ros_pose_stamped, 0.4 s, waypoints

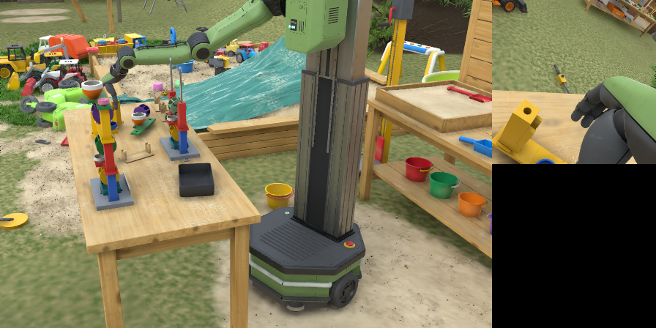R 607 -567 122, 1 1 -100, 48 -88 -1, 73, tips 15 2 125, 21 90 126, 4 90 125, -12 91 121. Base. Camera 1552 1247 776, -62 -66 -42, -73 68 1
pose: {position: {x: 0.6075, y: -0.5670, z: 0.1220}, orientation: {x: -0.968, y: -0.249, z: -0.007, w: 0.005}}
gripper: {position: 0.0729}
thumb: {thumb_x: 0.0150, thumb_y: 0.0024, thumb_z: 0.1247}
index: {index_x: 0.0210, index_y: 0.0904, index_z: 0.1255}
middle: {middle_x: 0.0038, middle_y: 0.0903, middle_z: 0.1253}
ring: {ring_x: -0.0122, ring_y: 0.0913, ring_z: 0.1213}
base: {forward: 0.0000, left: 0.0000, turn_left: 0.000}

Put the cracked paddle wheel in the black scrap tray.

pose: {position: {x: 0.6078, y: -0.5664, z: 0.2012}, orientation: {x: -0.968, y: -0.250, z: -0.009, w: 0.007}}
gripper: {position: 0.0734}
thumb: {thumb_x: 0.0150, thumb_y: 0.0025, thumb_z: 0.1247}
index: {index_x: 0.0210, index_y: 0.0906, index_z: 0.1255}
middle: {middle_x: 0.0038, middle_y: 0.0904, middle_z: 0.1253}
ring: {ring_x: -0.0121, ring_y: 0.0915, ring_z: 0.1213}
base: {forward: 0.0001, left: 0.0000, turn_left: 0.000}
